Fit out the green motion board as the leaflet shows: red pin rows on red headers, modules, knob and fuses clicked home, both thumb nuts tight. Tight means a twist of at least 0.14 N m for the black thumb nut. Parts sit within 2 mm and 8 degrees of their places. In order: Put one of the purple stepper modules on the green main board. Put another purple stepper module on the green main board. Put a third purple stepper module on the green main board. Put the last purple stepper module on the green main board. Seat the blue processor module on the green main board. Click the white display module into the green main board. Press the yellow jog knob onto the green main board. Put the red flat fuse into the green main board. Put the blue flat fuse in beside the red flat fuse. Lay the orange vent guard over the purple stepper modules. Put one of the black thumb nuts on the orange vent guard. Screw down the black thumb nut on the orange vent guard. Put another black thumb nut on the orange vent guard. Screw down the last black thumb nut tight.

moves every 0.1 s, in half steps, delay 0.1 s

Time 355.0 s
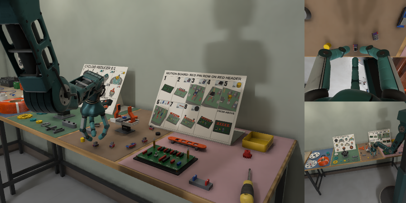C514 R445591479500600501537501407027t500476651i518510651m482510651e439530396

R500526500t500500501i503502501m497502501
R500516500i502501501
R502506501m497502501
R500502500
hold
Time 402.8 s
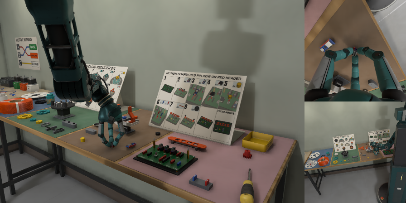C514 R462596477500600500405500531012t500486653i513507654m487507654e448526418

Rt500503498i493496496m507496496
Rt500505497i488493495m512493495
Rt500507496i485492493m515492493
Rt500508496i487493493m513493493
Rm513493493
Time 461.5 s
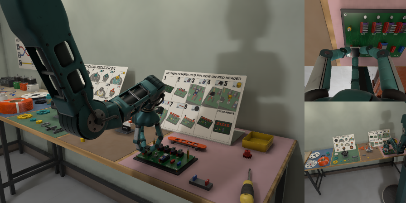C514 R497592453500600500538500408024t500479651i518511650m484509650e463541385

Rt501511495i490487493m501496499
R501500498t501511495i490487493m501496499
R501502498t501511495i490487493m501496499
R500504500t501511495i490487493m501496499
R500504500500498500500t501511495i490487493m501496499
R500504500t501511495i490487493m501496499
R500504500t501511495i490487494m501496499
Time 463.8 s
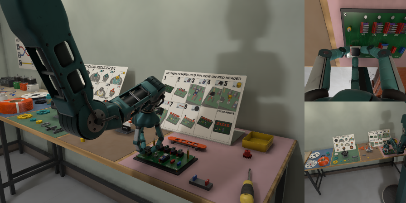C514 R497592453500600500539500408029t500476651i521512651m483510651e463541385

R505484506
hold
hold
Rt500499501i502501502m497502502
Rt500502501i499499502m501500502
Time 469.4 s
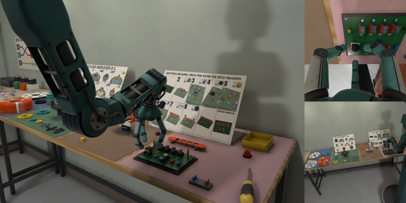C514 R498587454500600500535500406049t500467652i528516652m472516652e464540386

R500528503500506500500t500507498i491495497m509495497
R500526500t500501500i499499500m502499500
R500516500t500498501i503502501m497502501
Ri505503502
Rt500498501
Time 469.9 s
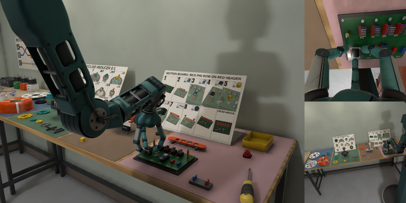C514 R498594454499600500531500405040t500471652i524514651m476514651e464541386

Rt500502501i499499501m502499501
Rt500508500i493496500m507496500
Rt500511500i490494500m510494500
Rt500504498i495497498m505497498
Rt500501500i499500500m501499500
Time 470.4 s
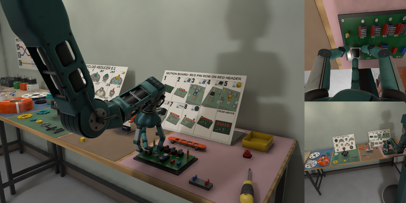C514 R498594455500600500531500405032t500476652i521512652m479512652e464541386

Ri499500500m500500501
Rt500506499i493496498m506497498
Rt500511496i486492494m513493494
Rt500514494i483490491m516491491
Rt500509496i489494495m507496497
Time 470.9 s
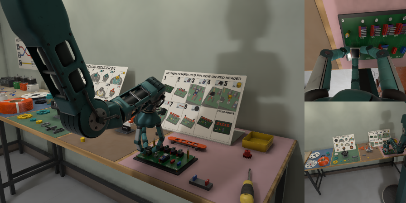C514 R498594455500600500531500405025t500478652i519511652m484509651e464541386

Rt500509496i489493495m497502502
Ri489492494m493504504
Ri489492494
R500498500i490492494m499500500
R500490500t500507497i493494496m503498498
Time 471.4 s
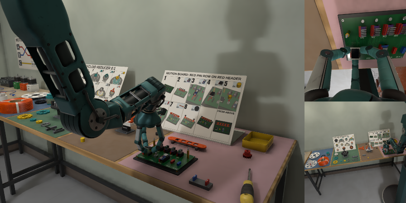C514 R498594455500600500531500405022t500479652i518511652m486508650e464541386

R500480500t500505498i494495497m502499499
R502472501i494494497m501500500
R500472500t500507498i493493497m501499500
R500482500t500506498i494494497m501500500
Ri494494498
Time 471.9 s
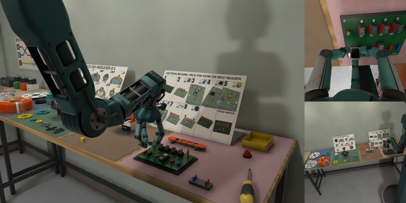C514 R498588455500600500531500405022t500478652i519511652m487507650e464541386

Ri493494497
Rt500508497i492493496m503499499
Rt500506498i494494497m499500500
R498502499502498497500t500507497i492493496m501499499
R498504496508496493500t500508496i491492495m502499498
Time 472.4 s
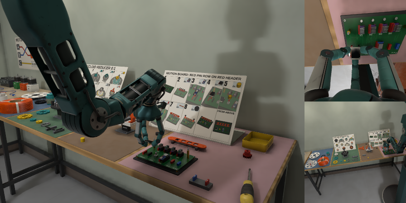C514 R498587455500600500531500405021t500479652i519511652m488507649e464540386

R495510494517494488500t500507497i493493496m501499499
R493512492520494483500t500508497i491492495m502499499
R494512491519494484500t500509496i489491494m503498499
R495512494518494486500i490491494m502499499
R496516495i491491495
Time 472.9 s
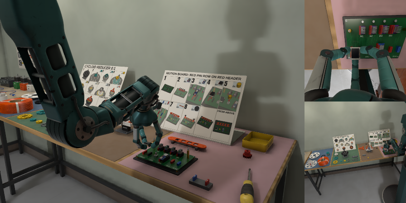C514 R498590453510599514537509407020t500479652i519511652m489506648e457544378

R497518498504498495500i491491495
R500514500501500498500i491491495
Ri491491495m500500501
Ri491491495
Ri491491495
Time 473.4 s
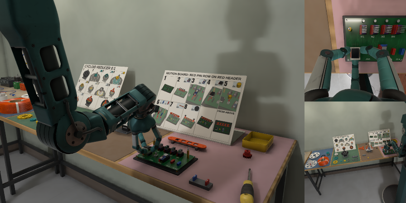C514 R497593453514597519538512408019t500479652i518511652m490506648e455544374

R500500500505500496500i491491495m501499499
R498502499524500481500i491491495
R497504498540500467500i491491495
R496504495529500474500i490490494
R498504496511500488500t500511495i489489493m502498498
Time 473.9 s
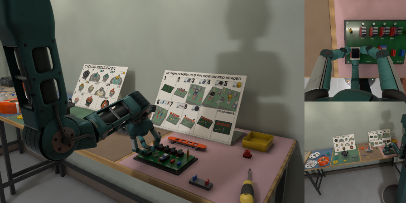C514 R497594453526590534540522411019t500479652i518511652m490506648e448545366

R502506501t500510496i490490494m501500500
R502508501t500509496i491490495m499500501
R502506501i491490495m498501501
R498504499i491490495m499500500
R498502499i491490495
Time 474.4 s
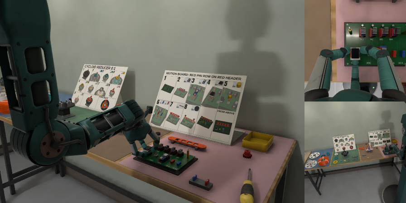C514 R498595453530587538541524412020t500479652i518511652m489506649e446546364

Ri491490495
Rt500507497i493492496m497502501
Rt500506498i495493497m495503502
Rt500505498i495494497m497501501
Rt500502499i498498499m500500501
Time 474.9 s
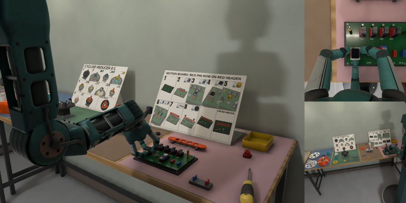C514 R497595453530587539541525412021t500479652i519511652m489506648e446546364

Rt500500499i501500500m501500500
Rt500499500m499501500
Rt500498500i501501500m497501500
Rt500498500i502501500m496502501
Rt500496500i504502500m494503501
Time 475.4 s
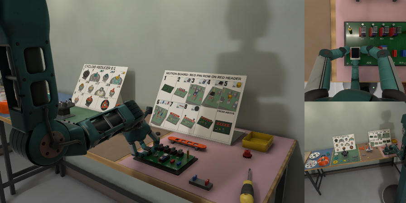C514 R497595453530587538541524412023t500476652i520512652m489506648e446546364

Rt500497500i503502500m494504502
Rt500499500i501501500m493504502
hold
R500500500m493504503
R500486500
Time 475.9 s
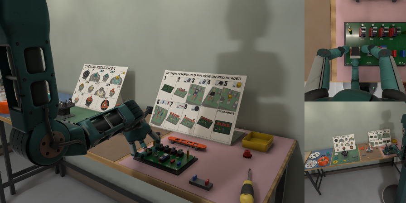C514 R497595453530587539541524412029t500473652i523513652m487508647e446546364

R498474499
R500470500496500505500m496502501
R500474503491500508500t500499500i501500500m497502501
R504484505482500514500m497502501
R504492505474500521500m497502501
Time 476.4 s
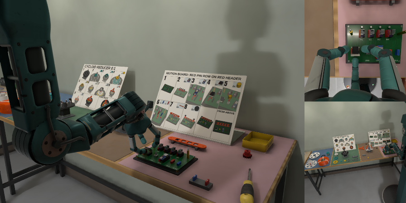C514 R497589453527589536541523412035t500473652i523513652m480512650e448546365

R505496504470502523500t500499500m497502501
R505496504470502523500m498501501
R504498505472500524500i501500500
R504498505473500522500
R502498504481500516500
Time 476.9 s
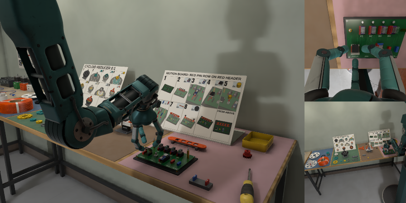C514 R498588454508599511537507408039t500472652i524514652m476514652e459543379

R500498503487500510500
R500498500
hold
R500500500500500500500
Rt500502500i498499500m502499500
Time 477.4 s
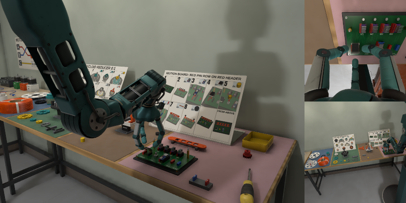C514 R498588454500600500537500407040t500472652i524514652m476514652e464541386

Rt500504500i496498500m504498500
hold
Rt500504500i496498500m504498500
Rt500504500i496498500m504498500
Ri496498500
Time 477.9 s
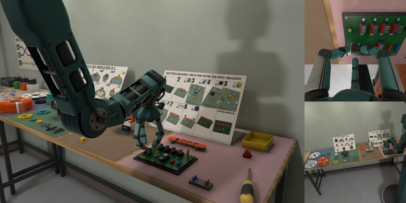C514 R498588454500600500537500407031t500476652i521512652m479512652e464541386

Rt500504500i496498500m504498500
Rt500504500i496498500m504498500
Ri496498500m504498500
Rt500504500i496498500m504498500
Rt500504500i496498500m504498500
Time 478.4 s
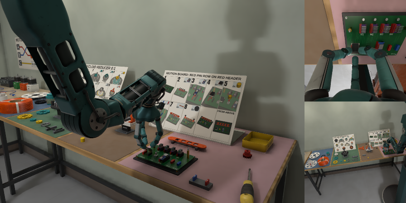C514 R498588454500600500537500407019t500482652i515509652m485509652e464541386

Ri496498500m504498500
Rt500504500i496498500m504498500
Rt500504500i496498500m504498500
Ri496498500m504498500
Rt500504501i496497500m504498500
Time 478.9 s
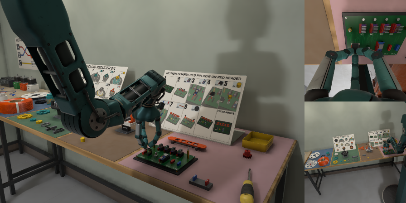C514 R498588454500600500537500407006t500488652i510506653m490506652e464541386

Rt500504501i495497500m504497500
Rt500504500m501500500
Rt500504498i495497497m505497497
R500500500t500505497i493496496m507496496
hold
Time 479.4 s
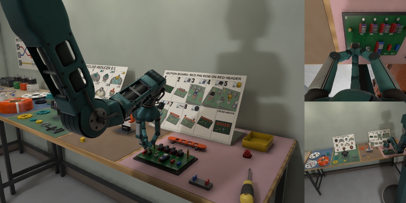C514 R498588454500600500537500407000t500492653i507504654m492504653e464541386

hold
R505496506
R510496513
R512500514
R509506512
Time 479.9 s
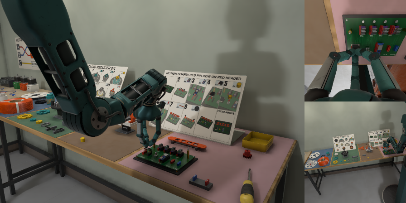C514 R499587455500600500537500407000t500492653i506504653m493504653e465540387

R504508505
R497508498
R495506494
R495504494
R496504495t500504498i494497497
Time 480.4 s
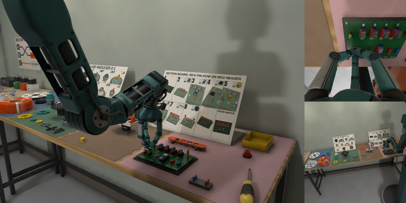C514 R499589456500600500537500407000t500492653i506504653m493504653e465540388

R496506495
R496508495
R498508496
hold
Rm505497498
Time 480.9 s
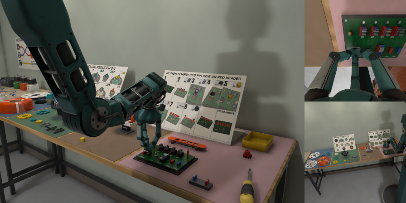C514 R499590455500600500537500407000t500492653i507504653m494504652e464540387

Ri495497497
hold
Rt500504498
R498500496m504498497
R495496494
R495498494
R497504498
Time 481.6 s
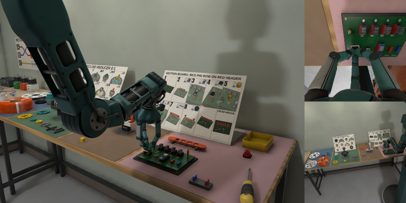C514 R498590454500600500537500407000t500492653i507504653m493504652e464541386

R500508500
R500510500
R500514500
R500516500t500503498
hold
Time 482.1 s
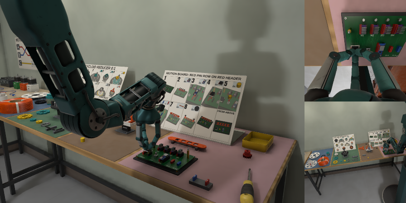C514 R498590454500600501537501407000t500492653i506504653m494504651e464541386

R498516499i496498498
Rm503498499
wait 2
R500514500
Ri497498498
R500514503m502499499
hold
R500514503
R502512501
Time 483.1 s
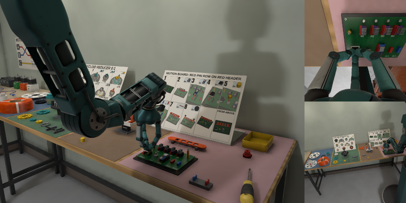C514 R498590454500600501537500407000t500492652i507504652m494504651e464541386

R500512500
Ri497498498
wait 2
R498502499
R498494496
R493492492i497498498
